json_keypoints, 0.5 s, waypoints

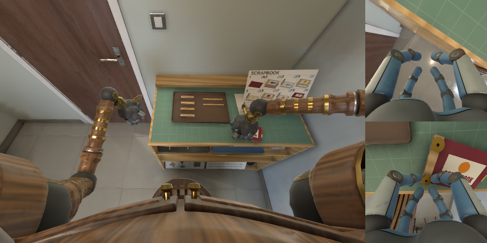R 464 -360 42, 0 0 -100, -76 -65 0, 31, tips 0 -28 179, 28 2 179, 0 22 177, -22 0 176. L 612 280 34, 14 -25 -96, -29 -94 20, 40, tips 0 30 179, 30 0 179, 0 -29 179, -30 0 179. Base. Camera 102 -3 849, 50 -1 -87, -3 -100 0
{"right": {"points": [464.1, -360.1, 161.7, 483.5, -343.5, 41.7, 444.9, -376.8, 41.7], "thumb": [0.0, -28.4, 178.5], "index": [28.2, 1.7, 179.2], "middle": [0.3, 22.2, 176.6], "ring": [-22.3, 0.1, 176.4]}, "left": {"points": [595.9, 309.8, 149.2, 603.6, 252.1, 40.1, 621.1, 308.0, 28.2], "thumb": [0.0, 29.9, 179.0], "index": [29.6, 0.0, 178.9], "middle": [0.0, -29.5, 178.9], "ring": [-29.5, 0.0, 178.7]}, "base": [0.0, 0.0, 0.000]}

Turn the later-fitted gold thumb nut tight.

{"right": {"points": [479.1, -362.2, 165.9, 504.8, -340.1, 45.9, 453.4, -384.3, 45.9], "thumb": [0.0, -34.2, 178.5], "index": [34.9, 0.4, 179.1], "middle": [0.3, 33.2, 178.5], "ring": [-33.3, 0.1, 178.6]}, "left": {"points": [595.9, 309.9, 149.2, 603.6, 251.8, 40.2, 621.3, 308.3, 28.1], "index": [29.9, 0.0, 179.1], "middle": [0.0, -29.9, 179.1], "ring": [-30.1, 0.0, 179.0]}}
